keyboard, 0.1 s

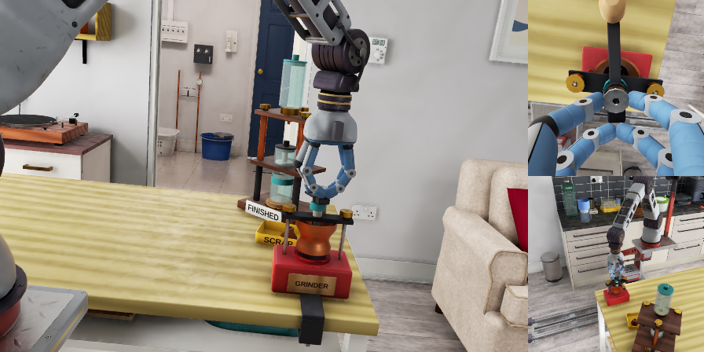R 134 248 851, 1 100 0, 99 -1 13, 21, tips 18 -18 146, 18 19 147, -18 6 142, -18 -7 142. Base. Camera 454, 3 26 96, 100 -10 0

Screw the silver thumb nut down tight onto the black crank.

> a1 e3 x15 thumb 0 -1 0 index 0 1 0
